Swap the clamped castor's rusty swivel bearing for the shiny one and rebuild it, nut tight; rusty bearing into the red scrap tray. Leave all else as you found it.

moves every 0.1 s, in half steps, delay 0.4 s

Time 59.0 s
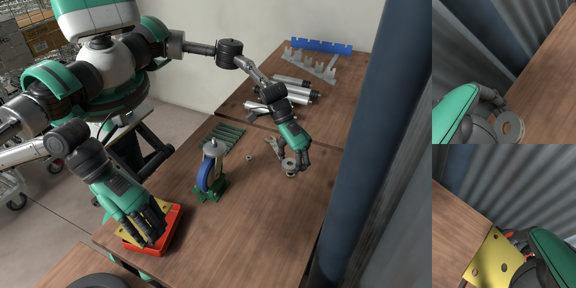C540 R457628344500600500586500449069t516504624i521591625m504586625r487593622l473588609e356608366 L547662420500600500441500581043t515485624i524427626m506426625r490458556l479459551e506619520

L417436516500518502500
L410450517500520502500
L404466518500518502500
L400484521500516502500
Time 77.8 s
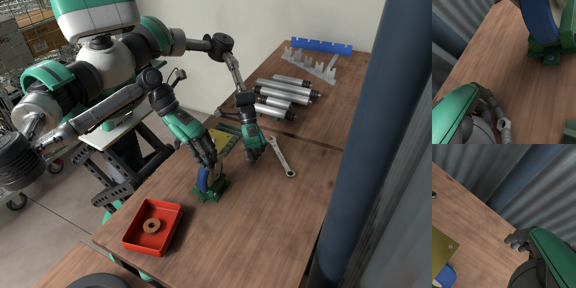C540 R478634399499600499586500449096t515487623i521606624m504606625r487607622l472601604e389602364 L521692455500600500474500597006t518468606i518439608m506455563r490459557l478458551e498630560

hold
hold
hold
hold
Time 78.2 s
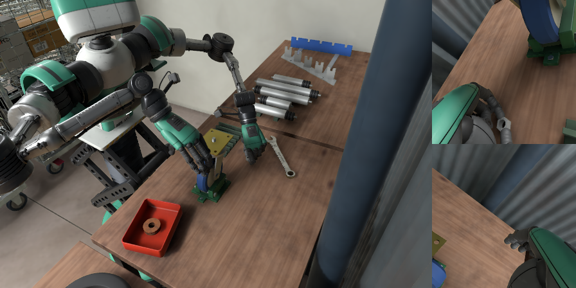C540 R477633396500600499586499449096t515487623i521606624m504606625r487607622l472601604e385603363 L521692455500600500474500597006t518468606i518439608m506455563r490457556l478458551e498630560

R496498491 L500490500
R492498477 L500476500
R482496457502500500500 L500456500500496500500
R473494436 L500440498500492500500
R468490419 L498422498500488500500
R464490407 L500406500500482500500
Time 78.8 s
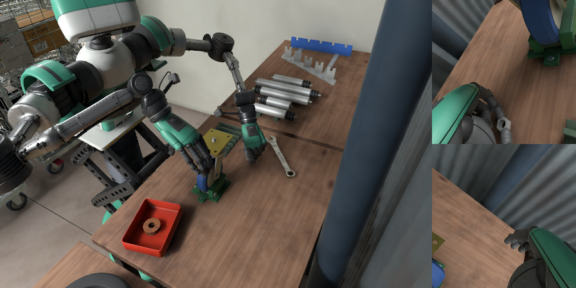C540 R477633394500600499586500449096t515487623i521606624m504606625r487607622l472601604e383603363 L521690455500600500474500597006t518468606i518439608m506455563r490457556l478458551e498629561

R461490404 L500398500502476500500e508464500
R461490402 L500396498502474500500
R461490402500500500500 L500394498500474500500
R463492403 L498396498500474502500
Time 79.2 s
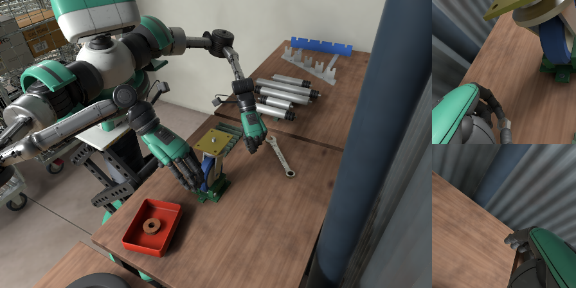C540 R471632380500600500586500449096t515487623i521606624m504606625r487607622l472601604e374604363 L521677455500600500468500595006t518468606i518439608m506455563r490457556l478458551e499626562

R467492415 L488400488500476502500
R472492428500500500500 L471412475502478500500
R480494449 L447444457502484500500e523476441
R488496470 L430474442500492500500e521484431
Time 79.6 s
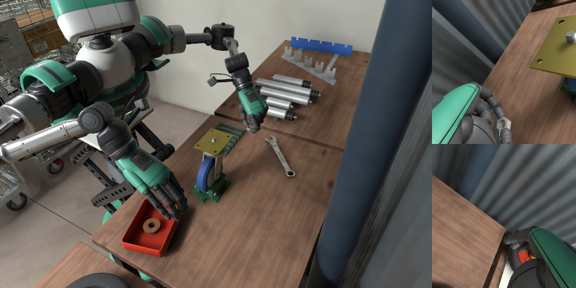C540 R463630359500600500586500449096t515487623i521606624m504606625r487607622l472601604e361605365 L521654455500600499450501587006t518468606i518439608m506455563r490457556l478458551e501619561

R495498487 L422496435e518494423
L421504436
L428508443
L440506452
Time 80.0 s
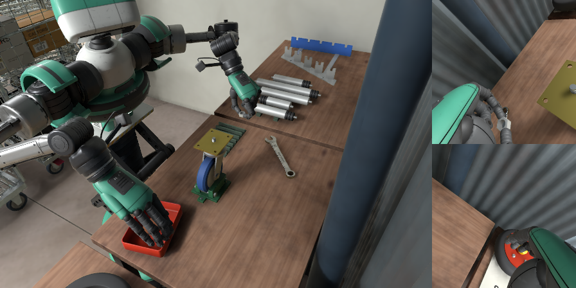C540 R457629344500600500586500449096t515487623i521606624m504606625r487607622l472601604e356606366 L510639446500600500438500579006t518468606i518439608m506455563r490457556l478458551e506613548

L457502466i502508495
L474502481
L488500492
hold
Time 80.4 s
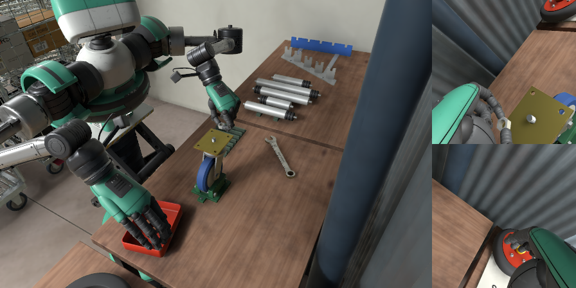C540 R457629344500600500586500449096t515487623i521606624m504606625r487607622l472601604e356606366 L497640435500600500438500579006t518468606i518439608m506455563r490457556l478458551e508613535

hold
hold
L500500500
hold
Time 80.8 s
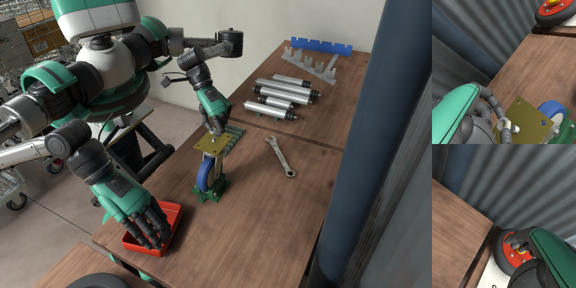C540 R457629344500600500586500449096t515487623i521606624m504606625r487607622l472601604e356606366 L491640431500600500438500579006t518468606i519439608m506455563r490457556l478458551e508613528

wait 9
Lt500495498
hold
hold
hold
hold
hold
hold
